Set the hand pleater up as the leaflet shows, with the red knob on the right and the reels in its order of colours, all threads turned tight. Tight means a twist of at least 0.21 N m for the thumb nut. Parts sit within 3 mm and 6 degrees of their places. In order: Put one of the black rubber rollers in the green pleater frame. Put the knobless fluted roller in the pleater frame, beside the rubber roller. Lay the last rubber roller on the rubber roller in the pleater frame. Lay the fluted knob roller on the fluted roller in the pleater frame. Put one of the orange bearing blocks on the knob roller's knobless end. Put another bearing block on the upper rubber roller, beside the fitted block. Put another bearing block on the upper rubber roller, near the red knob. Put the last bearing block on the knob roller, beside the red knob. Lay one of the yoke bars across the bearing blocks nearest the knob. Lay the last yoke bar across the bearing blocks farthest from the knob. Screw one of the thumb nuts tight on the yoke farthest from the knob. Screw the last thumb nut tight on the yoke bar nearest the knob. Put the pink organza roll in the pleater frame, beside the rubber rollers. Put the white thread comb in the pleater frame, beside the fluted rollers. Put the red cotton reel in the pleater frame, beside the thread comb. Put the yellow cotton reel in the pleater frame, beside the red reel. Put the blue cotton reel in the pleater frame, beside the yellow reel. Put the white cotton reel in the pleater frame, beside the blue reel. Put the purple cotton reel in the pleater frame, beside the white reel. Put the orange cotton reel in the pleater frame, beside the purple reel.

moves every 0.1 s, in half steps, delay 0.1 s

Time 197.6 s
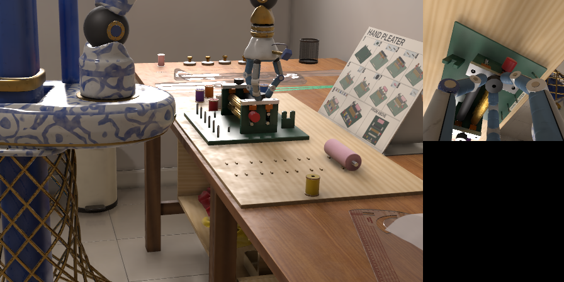C517 R535601699501600500404501474027t500479646i520511646m481511646e473485705

R500500500500384500500i501500500
R500500500500384500500m499501500
R500500500499384498500
R500500500499384498500
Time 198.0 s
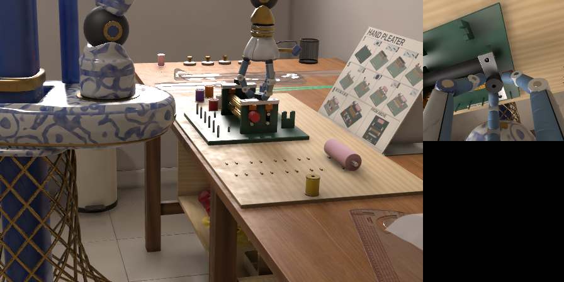C517 R535601699500600500454500411029t500478645i521511646m481511646e474484700

R500500500500384500500t500499501i500501500m499500501
R500500500500386500500t500498501
R500498500500386500500t500498501m499500501
R499498498500384500500
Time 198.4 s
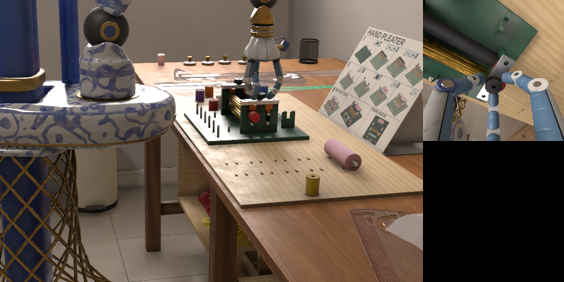C517 R535601699501600500535500406031t500477646i521512646m480512646e474484696

R500500500500384500500
R500500500500384500500m499500500
R500500500500386500500
R499500498500386500500
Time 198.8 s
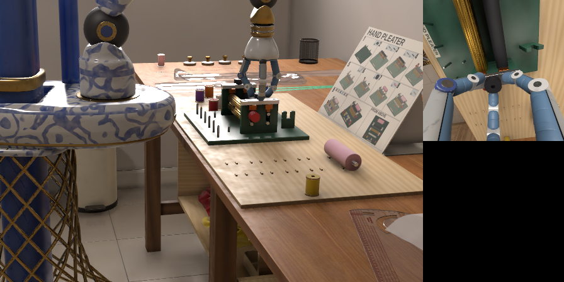C517 R535601699501600500593499463032t500476646i521512646m479512647e474483692

R500500500500384500500
R500500500500384500500
R500500500498384501500
R500500500498386501500
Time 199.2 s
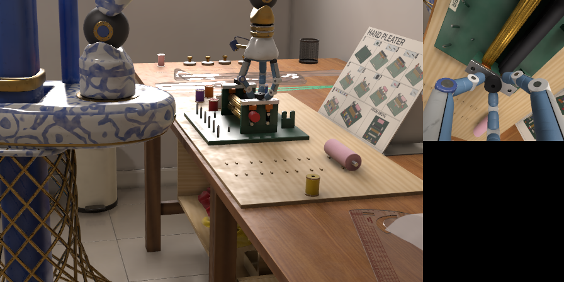C517 R535601699501600500590499543032t500476646i521512646m479512647e475483688

R500498500500386500500
R500498500500384500500
R498500501500384500500
R500500500500384500500
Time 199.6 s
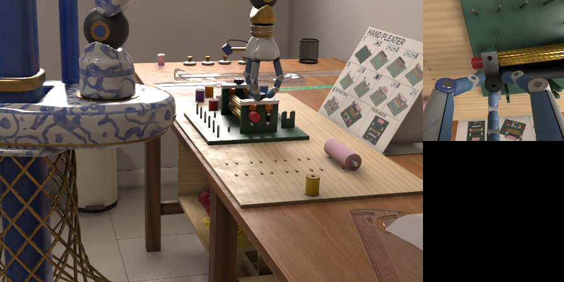C517 R535601699501600500529500596032t500476646i521512646m479512647e475484684

R500500500500384500500
R500500500500384500500
R500500500500386500500
R500500500500386500500
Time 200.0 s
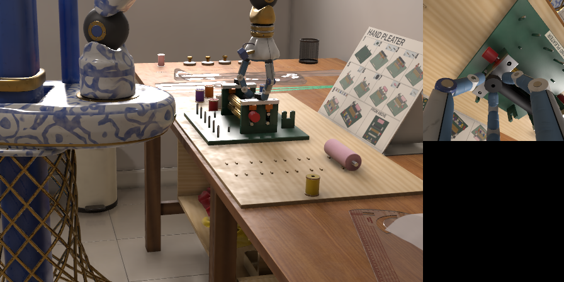C517 R535601699501600500448500586032t500476646i521512646m479512647e476485679

R499500498500386500500
R500500500500384500500
R500500500500384500500
R500498500500384500500
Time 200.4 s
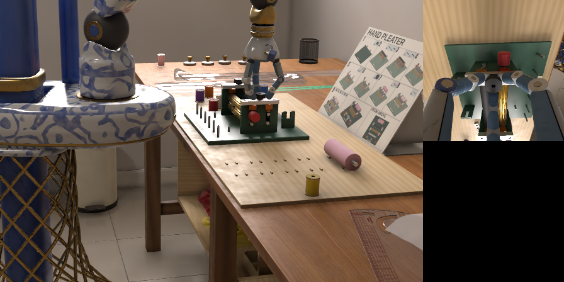C517 R535601699500600500400500510032t500476646i521512646m479512647e478487672

R499500498500392500500e508518449
R500500500500432500500
R500500500502474499500
hold
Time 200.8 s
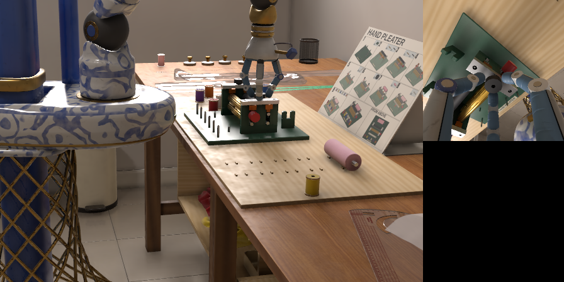C517 R535601699500600500408500460032t500476646i521512646m479512647e479489665

R500500500500500500500
hold
hold
R500500500500502500500t500502500i498499500m503499500e501502491
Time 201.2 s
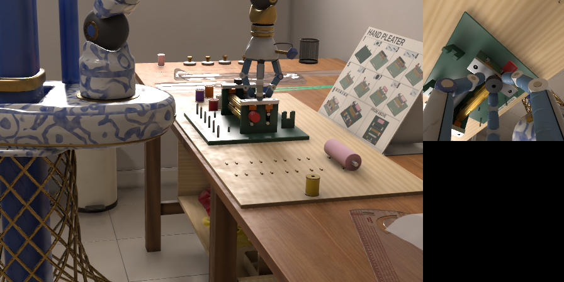C517 R535601699500600500409500459032t500476646i521512646m479512647e479489665

Rt500504500i496498500m505498500e502504487
R500500500500504500500
R500498500500510500500t500504500i496498500m505497500e501504491
R500498500500548500500t500504500i501500500m501500499e498496505
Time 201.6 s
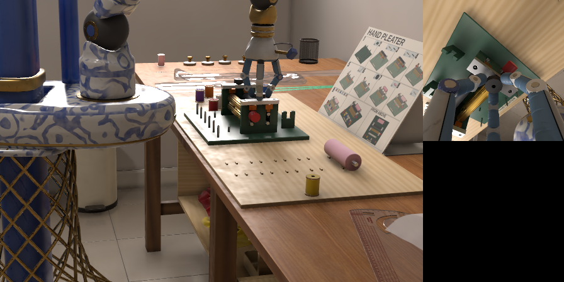C517 R535601699500600500408500461026t500479646i519511647m482511647e479490663

R500500500500588500500t500501500i498499499m502499499
R498500501500610500500t500505497i491495496m509493495
R500500500500616500500t500511494i483491492m516488491
R499500498500618500500t500516492i479489488m520487488
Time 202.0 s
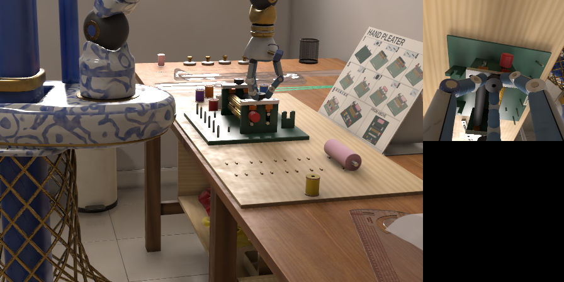C517 R535601699500600500402500522023t500480646i518509646m484510646e479488667

R500498500500616500500i480490489
R500498500500614500500
R499498498500614500500i481490489
R497498499500616500500
